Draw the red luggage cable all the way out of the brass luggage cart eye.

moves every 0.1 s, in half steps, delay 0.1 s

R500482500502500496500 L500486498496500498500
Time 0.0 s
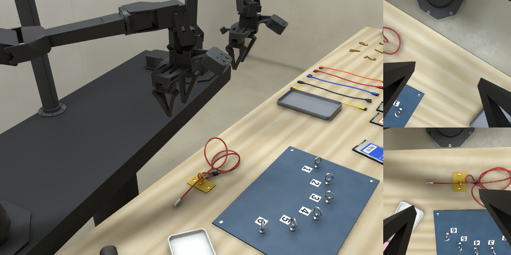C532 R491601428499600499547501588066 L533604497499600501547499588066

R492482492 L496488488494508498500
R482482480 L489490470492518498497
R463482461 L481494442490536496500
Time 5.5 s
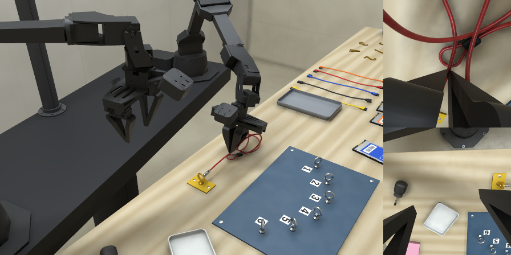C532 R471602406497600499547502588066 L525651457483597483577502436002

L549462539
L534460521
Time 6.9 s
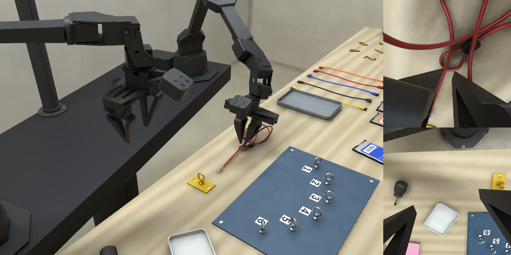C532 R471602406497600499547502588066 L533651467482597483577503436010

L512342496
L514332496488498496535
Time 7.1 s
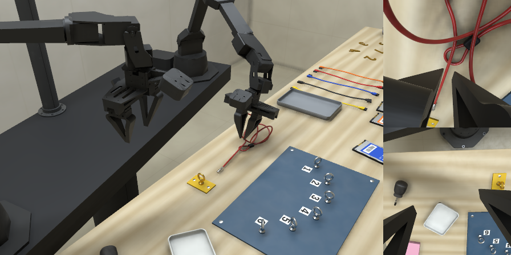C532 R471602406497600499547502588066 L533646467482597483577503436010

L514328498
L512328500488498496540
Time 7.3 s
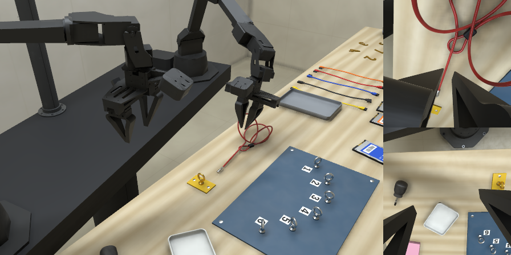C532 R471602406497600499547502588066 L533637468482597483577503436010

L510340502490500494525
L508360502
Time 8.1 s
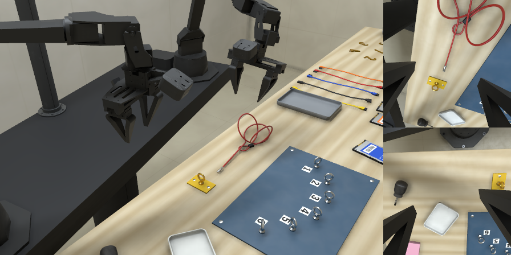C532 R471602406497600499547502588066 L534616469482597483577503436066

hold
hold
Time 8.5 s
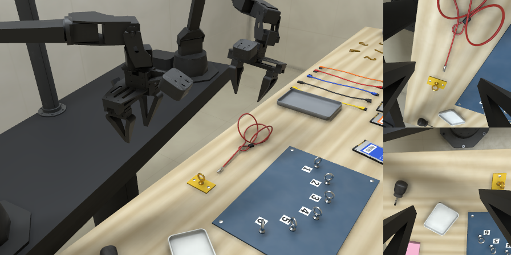C532 R471602406497600499547502588066 L534616469482597483577503436066

hold
hold
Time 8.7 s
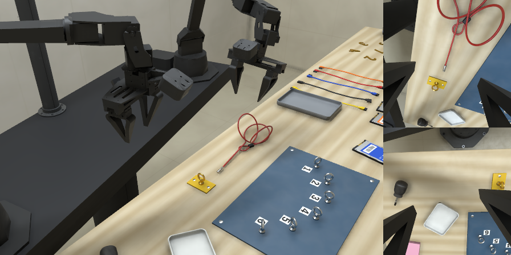C532 R471602406497600499547502588066 L534616469482597483577503436066

hold
hold
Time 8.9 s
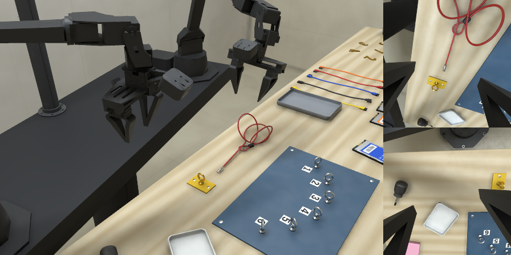C532 R471602406497600499547502588066 L534616469482597483577503436066

hold
hold
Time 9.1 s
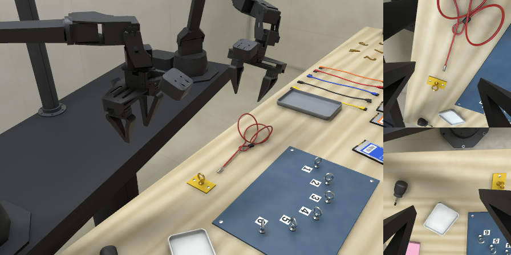C532 R471602406497600499547502588066 L534616469482597483577503436066

hold
hold
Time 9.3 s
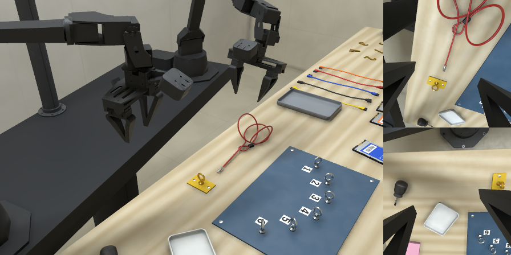C532 R471602406497600499547502588066 L534616469482597483577503436066

done
